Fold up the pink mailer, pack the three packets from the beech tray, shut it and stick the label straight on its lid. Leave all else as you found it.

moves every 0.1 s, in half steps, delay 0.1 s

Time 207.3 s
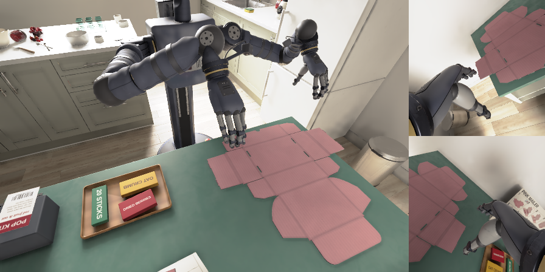C544 R514586350500600500541500409096t515488623i521606624m504606625r487607622l472604602e430571374 L602602426500600500458500591096t515512623i521394624m504394625r487393622l472396602e606601511

hold
R500496500 L500496500
R500484500e500486500 L500484500e500486500
R500470500e500470500 L500470500e500470502
R498460502e500460500 L498460502e500460500
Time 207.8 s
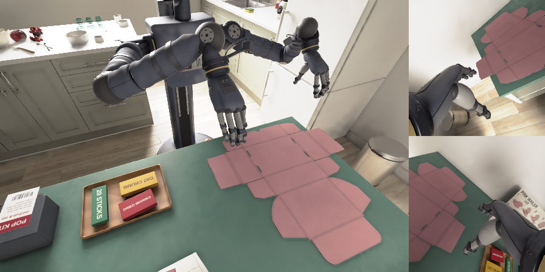C544 R515584350500600500542500409096t515488623i521606624m504606625r487607622l472604602e430569374 L602599426500600500458500591096t515512623i521394624m504394625r488393622l472396602e606600511

R498450502e502456500 L498450502e502456496
R500450500e502454500 L500450500e502456494
R500462500e500460500 L500460500e500462498
R500466500e500464500 L500466500e500464500
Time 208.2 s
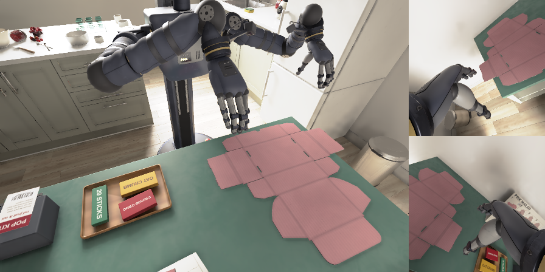C544 R514573350500600500542500409096t515488623i521606624m504606625r487607622l472604602e430560374 L602589426500600500458500591096t515512623i521394624m504394625r487393622l472396602e606590510

R500466500e500466500 L500466500e500466500
R500466500e500468500 L500466500e500466500
R498466500e500468500 L500466500e500466500
R498468500e498468500 L500468500e498468502
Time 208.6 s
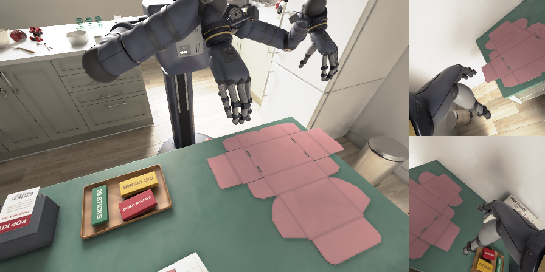C544 R514566350500600500542500409096t515488623i521606624m504606625r487607622l472604602e430552374 L602581426500600500458500591096t515512623i521394624m504394625r488393622l472396602e606583510

R500462500e500462500 L500462500e498462500
R500458500e500458500 L498458500e500456500
R500464500e498460500 L498464500e500460504
R500476500e496470500 L500476500e497468508
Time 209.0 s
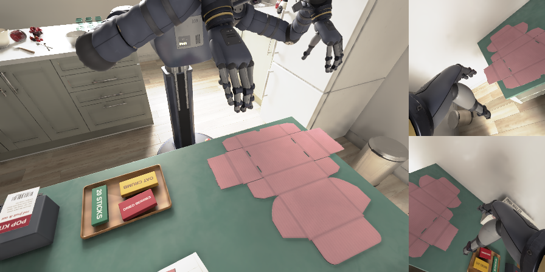C544 R514557350500600500541500409096t515488623i521606624m504606625r487607622l472604602e430544374 L601573426500600500458500591096t515512623i521394624m504394625r488393622l472396602e606574510

hold
hold
hold
hold
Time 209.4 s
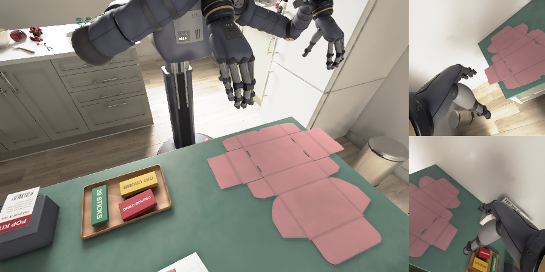C544 R514555350500600500541500409096t515488623i521606624m504606625r487607622l472604602e430540374 L602571426500600500459500591096t515512623i521394624m504394625r487393622l472396602e606570511

hold
hold
B500500495
B500500485
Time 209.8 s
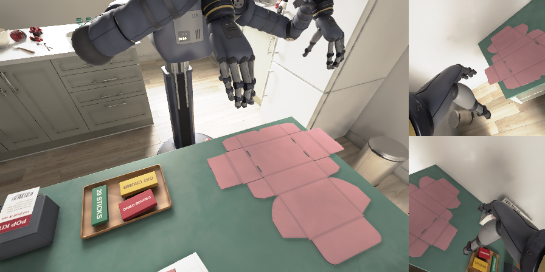C544 R514555350500600500541500409096t515488623i521606624m504606625r487607622l472604602e430540374 L601571426500600500459500591096t515512623i521394624m504394625r487393622l472396602e606570511

B501500474
R494500498 L496498498 B501500464
B502500455
L496498498 B502500446
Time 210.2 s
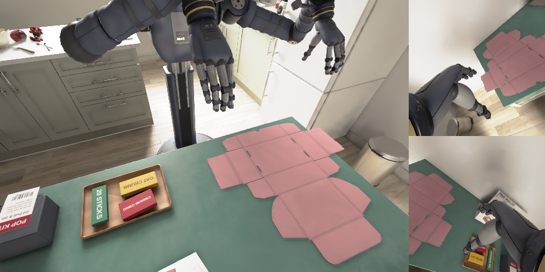C544 R501555346500600500533500406096t515488623i521606624m504606625r487607622l472604602e421540377 L595571414500600500467500594096t515512623i521394624m504394625r488393622l472396602e607570501

B502500439
R498500500 B502500434
B502500429
L498500500 B502500425
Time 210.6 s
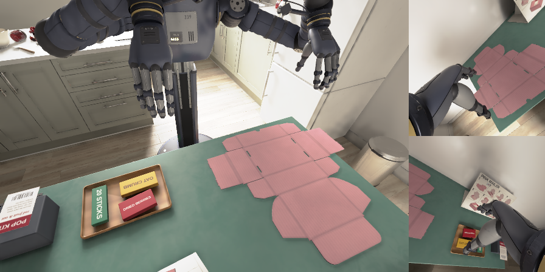C544 R472555342500600500514500401096t515488623i521606624m504606625r487607622l472604602e400540387 L577571390500600500486500599096t515512623i521394624m504394625r487393622l472396602e606570475

R498498502 B502500423
L498498500 B503500423
B503500423
B502500425
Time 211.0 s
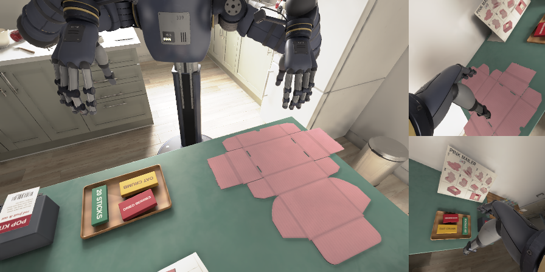C544 R435555345500600500490500400096t515488623i521606624m504606625r487607622l472604602e377540405 L549571367500600500509500600096t515512623i521394624m504394625r488393622l472396602e597570442

B502500429
B502500434
B502500440
B502500448
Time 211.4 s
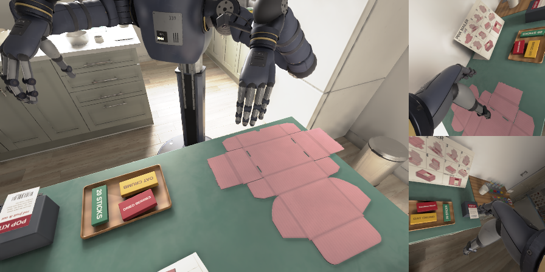C544 R404555355500600500469500405096t515488623i521606624m504606625r487607622l472604602e360540427 L519571352500600500531500595096t515512623i521394624m504394625r488393622l472396602e582570414

L502500500 B502500457
R502500498 L504500500 B501500466
B501500475
R504498500 L504500502 B500500485
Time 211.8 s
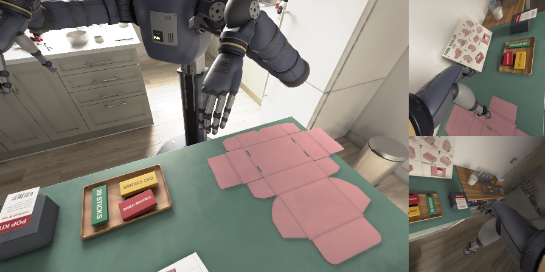C544 R387555363500600500458500409096t515488623i521606624m504606625r487607622l472604602e351540442 L501571346500600500542500591096t515512623i521394624m504394625r488393622l472396602e570570399

L504500502 B499500496
R504500500 B492500507
B480500518
B467499529
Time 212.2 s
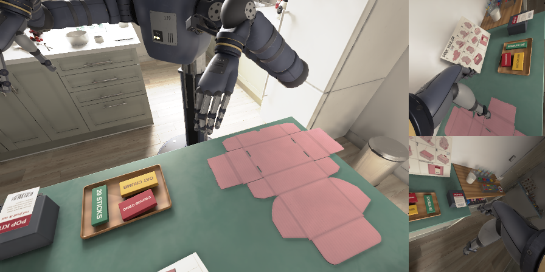C544 R387556365500600500457501410096t515488623i521606624m504606625r487607622l472604602e351540446 L502571347500600500543499590096t515512623i521394624m504394625r488393622l472396602e569570398

R509492511 L509494511 B456498539
B448498545
B442497547
R498498500 B439497550
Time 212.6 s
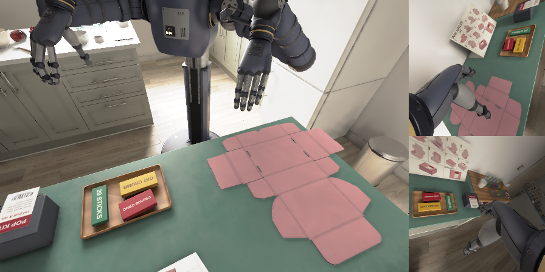C544 R413555376500600500469500405096t515488623i521606624m504606625r487607622l472604602e364540450 L528571372500600500531500595096t515512623i521394624m504394625r488393622l472396602e586570427

B438497550
B441497548
B446498545
B453498538
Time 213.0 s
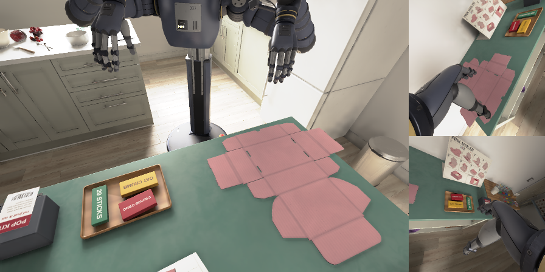C544 R442555393500600500484500401096t515488623i521606624m504606625r487607622l472604602e383540459 L556570408500600500516500599096t515512623i521394624m504394625r487393622l472396602e605570471

R494504496 B462499531
B473499521
R494504494 B486499511
R494504494 L495502492 B499500507
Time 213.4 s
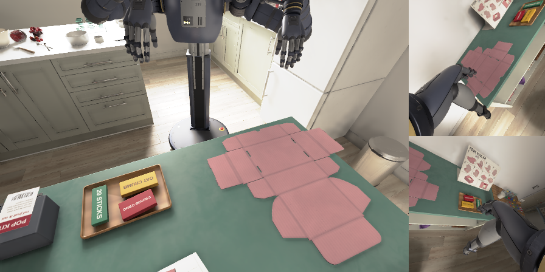C544 R456555406500600500492500400096t515488623i521606624m504606625r487607622l472604602e393540466 L569570430500600499508501600096t515512623i521394624m504394625r487393622l472396602e613570501

B509500514
B517500530
R506502494 L504502496 B525501546
L508502501 B532501558
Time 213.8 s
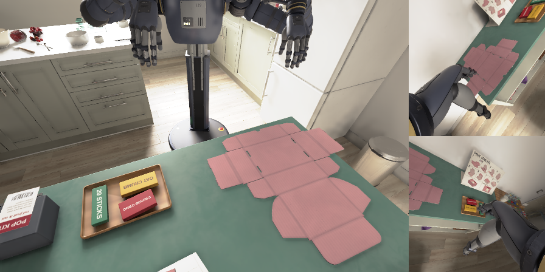C544 R463555398500600500498500400096t515488623i521606624m504606625r487607622l472604602e396540460 L575570430500600500502500600096t515512623i521394624m504394625r488393622l472396602e615570504

L508504501 B536502565
B538502569
L500500500 B538502569
R500500502 B536502565
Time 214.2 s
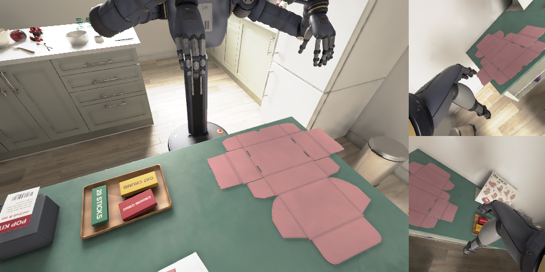C544 R496555381500600500518500402096t515488623i521606624m504606625r487607622l472604602e417540429 L599571434500600500482500598096t515512623i521394624m504394625r488393622l472396602e623570514

B532502559
B526501548
R498498504 L498498502 B518501533
B510501518
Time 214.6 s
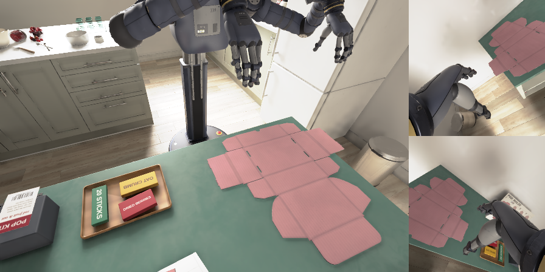C544 R526555371500600500534500406096t515488623i521606624m504606625r487607622l472604602e441540404 L618571441500600500466500594096t515512623i521394624m504394625r487393622l472396602e628570525

R490496503
L494496502
hold
hold
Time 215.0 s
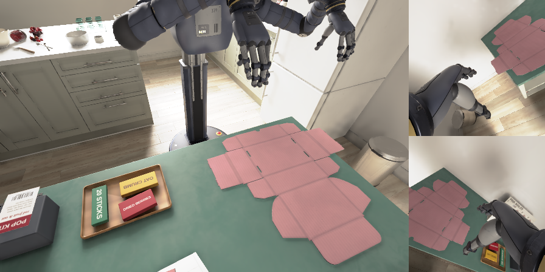C544 R528555371500600500536500407096t515488623i521606624m504606625r487607622l472604602e445540400 L619570442500600500464500593096t515512623i521394624m504394625r488393622l472396602e629570527

hold
hold
hold
hold
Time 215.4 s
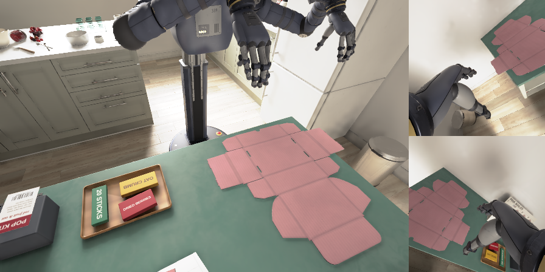C544 R528555371500600500536500407096t515488623i521606624m504606625r487607622l472604602e445540400 L619571442500600500464500593096t515512623i521394624m504394625r487393622l472396602e629570527

R491542483502500500500t500501500i500499500r500495500l500497502 L499526468t500499500i500501500r500505500l500503502 B500500500
R485584467t500510503i500495502m500497501 L499556434502500502500t500490503i500505502m500503501
R481602456504502500500t500502501i500498501m500497500r500498500l500498501 L498566418504502502500t500497501i500502501m500503500r500503500l500502501
R479600456506502498500t500510502i500494502m500498500r500499500l500499501 L498564418504502502500t500490502i500506502m500502500r500501500l500501501
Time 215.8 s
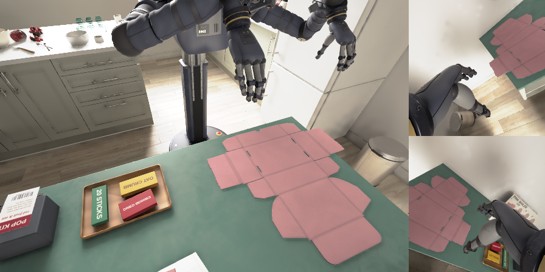C544 R526567367500600501536501407096t515493625i521603625m504605626r488602622l472602604e442545400 L619578433499600501464498593096t515507625i521397625m504395626r488398622l472398604e627574521

R479598462t500518502i500489502m500497500 L498562424t500482502i500511502m500503500
R481596466502502500500t500501501i500501500m500500499e479538506 L498562428500500502500t499500500i500499500m500501500
R483596465504502500500t500505500i499500500m500497500 L500562428502500502500t500496501i500501500m500504500
R481596460t500488498i500505499m500499500 L500564424t500512498i500495499m500501500
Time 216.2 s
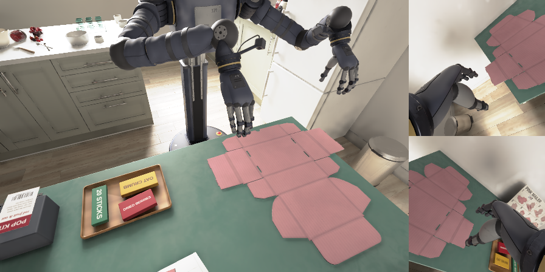C544 R521589358500600505535505406084t515502626i521599626m504602625r488602622l472600605e437556401 L619592416497600503465496594084t515499626i521401626m504398626r488398622l472399604e623581508

R481598460504502498500 L500564422502502500500
R481598462504502498500 L498564422502502502500
R481596462 L498562424i500498499
R483588467502500500500 L500562426500500502500
